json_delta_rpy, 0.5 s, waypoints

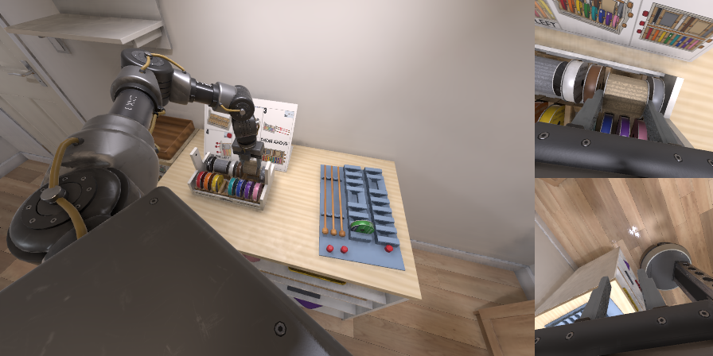R 446 -414 313, 0 0 -100, -98 -18 0, 40. L 508 470 113, 13 6 -99, 42 -91 0, 57. Base. Head 40 50. Camera 110 50 707, 49 41 -77, 64 -77 0

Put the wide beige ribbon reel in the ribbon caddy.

{"right": {"position": {"x": -0.3, "y": -0.1, "z": 0.0}}, "left": {"position": {"x": -0.3, "y": -0.7, "z": -30.8}, "rotation": {"roll": 0.0, "pitch": -0.2, "yaw": 0.0}, "grip": 0.47}, "head": {"pan": -0.1, "tilt": 0.0}}
